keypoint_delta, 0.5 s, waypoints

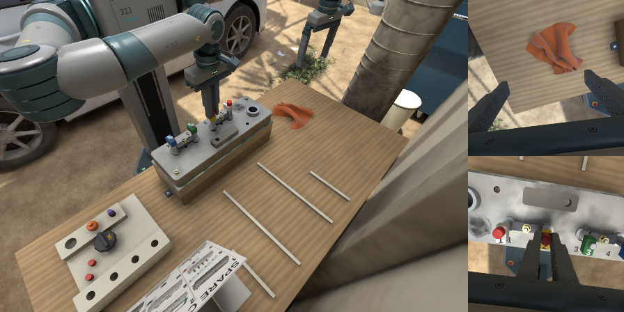R -64 471 541, 0 100 0, -72 0 -70, 16. L 315 442 830, 0 100 0, -83 0 -55, 128. Base. Camera 1482, 1 79 61, 100 -1 0

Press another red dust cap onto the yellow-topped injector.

R498500500489500489511500511 L500500499500500500500499500 B501500500
